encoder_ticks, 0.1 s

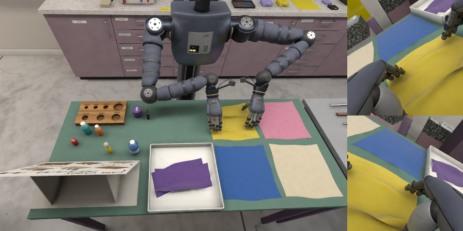R joints 55 10 -84 115 13 -99 96, 430 89 26, 10 19 -98, 99 -4 9, 96, tips 15 -12 123, 21 102 125, 4 106 126, -13 107 122, -28 104 103. L joints 68 83 -98 137 27 -44 77, 410 248 23, 6 -19 -98, -99 10 -8, 96, tips 15 12 123, 21 -104 125, 3 -106 125, -13 -107 122, -28 -104 102. Torso joints 681. Base. Camera 978 -198 826, -59 6 -80, 6 100 3
2669,2160,1091,3356,2198,925,3144,96,15,-12,123,21,102,125,4,106,126,-13,107,122,-28,104,103,2818,2988,938,3602,2358,1550,2924,96,15,12,123,21,-104,125,3,-106,125,-13,-107,122,-28,-104,102,681,0,0,2048

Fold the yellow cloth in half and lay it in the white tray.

2667,2160,1092,3353,2201,926,3143,96,15,-12,123,21,106,124,4,106,126,-13,107,122,-28,104,103,2814,2989,937,3604,2351,1552,2928,96,15,12,123,21,-106,125,4,-106,125,-13,-107,122,-28,-104,103,681,0,0,2048
